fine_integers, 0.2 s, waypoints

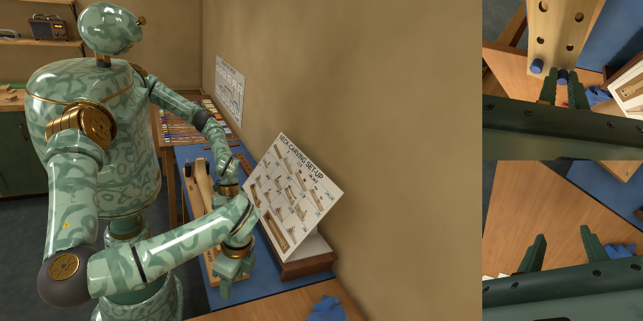R 380 -428 1079, 0 -1 -100, 56 83 0, 53. L 401 -200 1017, 9 -44 -89, 98 21 0, 17. Base. Camera 313 -816 1656, 13 85 -51, 99 -11 8
37985,-42800,107905,9250,29974,-99,5311,40070,-19982,101733,17239,21421,-4156,1671,0,0,0

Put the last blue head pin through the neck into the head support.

38006,-42867,107847,9243,29951,-136,5311,40048,-20181,101333,17136,21447,-4078,42,-3,17,1
